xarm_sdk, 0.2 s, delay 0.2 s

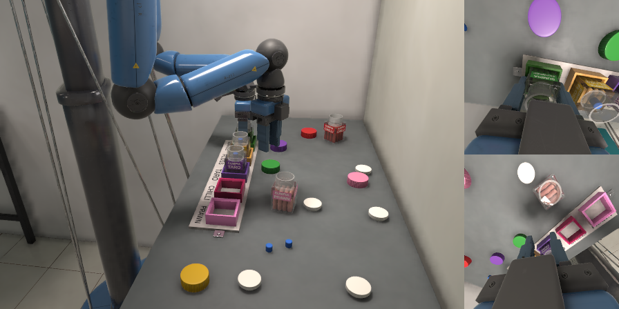R 337 -179 142, 0 0 -100, -82 -57 0, 34. L 330 88 57, 0 0 -100, -34 -94 0, 60. Base. Camera 98 -992 541, 15 88 -45, 98 -18 -2
right.set_servo_cartesian([337.1, -179.4, 142.3, 179.9, 0.2, -55.2])
right.set_gripper_position(307)
left.set_servo_cartesian([330.4, 88.4, 56.9, 179.9, 0.0, -20.1])
left.set_gripper_position(542)
base.move(0.0, 0.0, 0.0)

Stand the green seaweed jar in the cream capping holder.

right.set_servo_cartesian([337.1, -179.5, 142.2, 179.8, 0.2, -55.2])
left.set_servo_cartesian([330.6, 88.4, 56.2, 179.9, 0.1, -20.1])
left.set_gripper_position(651)
base.move(-0.1, -0.1, 0.0)
